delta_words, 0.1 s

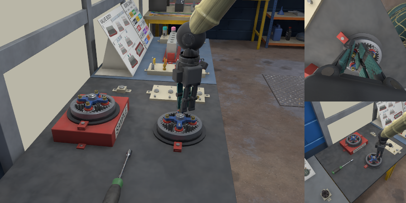R 113 438 794, -1 100 0, 38 0 -92, 15. Base. Camera 509, 0 47 88, 100 0 0

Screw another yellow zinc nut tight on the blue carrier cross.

R left 6 away 7 ccw 30 B500500500
